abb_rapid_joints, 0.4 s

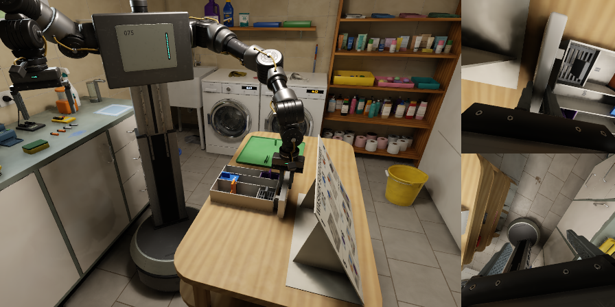R joints -31 141 28 131 -50 21 166, 401 -342 1226, 0 0 -100, 0 -100 0, 110. L joints 75 25 -110 45 -62 9 74, 621 360 899, 0 0 -100, -65 -76 0, 21. Torso joints 903. Base. Camera 1299 -148 1488, -81 34 -48, 40 92 -2
T_ROB_R: MoveAbsJ [-31.1,140.9,27.8,131.5,-50.4,21.2,165.6], vmax, fine, tool0;
T_ROB_R: g_MoveTo 110.0;
T_ROB_L: MoveAbsJ [75.4,24.6,-110.4,44.6,-61.8,8.7,73.8], vmax, fine, tool0;
T_ROB_L: g_MoveTo 21.3;
Set_torso [903.0];
Set_base [0.0,0.0,0.0];

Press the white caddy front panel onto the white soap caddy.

T_ROB_R: MoveAbsJ [-31.0,140.9,27.8,131.6,-50.4,21.2,165.6], vmax, fine, tool0;
T_ROB_L: MoveAbsJ [75.4,24.5,-110.5,44.2,-62.2,9.2,73.7], vmax, fine, tool0;
T_ROB_L: g_MoveTo 39.7;
